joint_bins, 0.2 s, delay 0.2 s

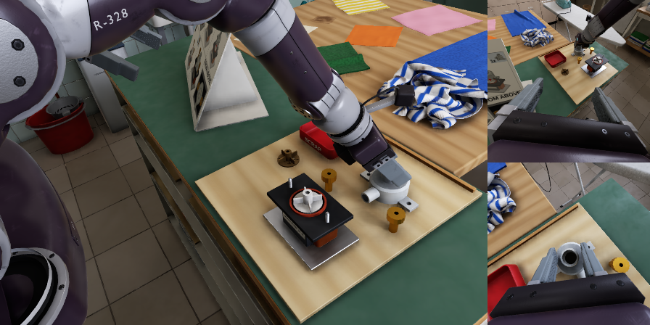R joints 1 43 31 73 -91 20 -62, 621 -270 946, 51 -34 -79, -56 -83 0, 46. L joints 15 -5 23 137 97 49 25, 389 103 1147, 54 -63 -56, -80 -60 -8, 94. Torso joints 781. Base. Camera 166 -499 1393, 42 64 -65, 76 -63 -14

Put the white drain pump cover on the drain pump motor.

128 129 127 128 129 128 127 16 128 128 128 128 128 128 128 255 128 128 128 128
